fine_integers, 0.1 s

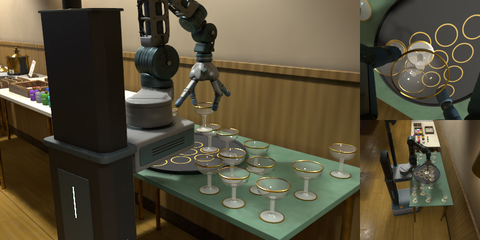R 408 45 917, 0 0 -100, 18 98 0, 84, tips 0 -52 157, 130 0 132, 0 52 158, -130 0 132. Base. Camera -729 -753 1227, 75 61 -26, 62 -78 -2
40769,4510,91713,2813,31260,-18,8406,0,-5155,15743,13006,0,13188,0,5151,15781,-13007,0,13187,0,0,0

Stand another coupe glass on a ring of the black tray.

40770,4514,90413,2812,31264,-16,6916,0,-4664,15672,13038,0,13172,0,4348,15677,-13040,0,13170,14,0,1
